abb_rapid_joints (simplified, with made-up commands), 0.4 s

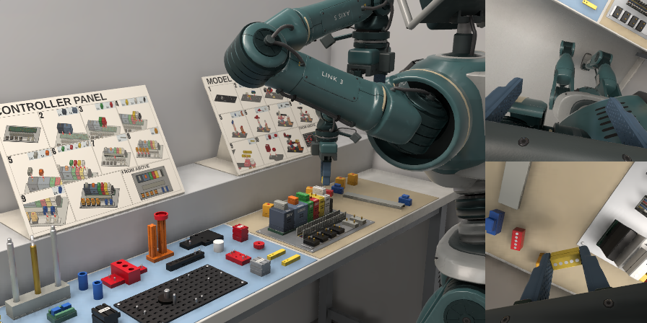R joints 87 58 -106 101 -95 72 11, 450 -300 882, 0 0 -100, -54 84 0, 35. L joints 118 43 -56 140 -35 103 -70, 165 154 1195, 0 0 -100, 0 -100 0, 110. Torso joints 422. Base. Camera -240 1248 1416, 52 -81 -28, -84 -54 0
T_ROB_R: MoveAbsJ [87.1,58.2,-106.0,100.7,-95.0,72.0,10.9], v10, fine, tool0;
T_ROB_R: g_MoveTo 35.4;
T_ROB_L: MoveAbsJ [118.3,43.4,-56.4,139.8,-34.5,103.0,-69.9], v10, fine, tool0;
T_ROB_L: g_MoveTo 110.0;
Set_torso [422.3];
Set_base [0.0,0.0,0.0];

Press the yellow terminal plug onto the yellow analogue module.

T_ROB_R: MoveAbsJ [91.5,47.8,-105.1,107.8,-93.4,76.5,-11.1], v300, fine, tool0;
T_ROB_R: g_MoveTo 1.5;
T_ROB_L: MoveAbsJ [118.6,43.2,-56.3,139.5,-34.3,103.1,-69.8], v10, fine, tool0;
Set_torso [420.7];
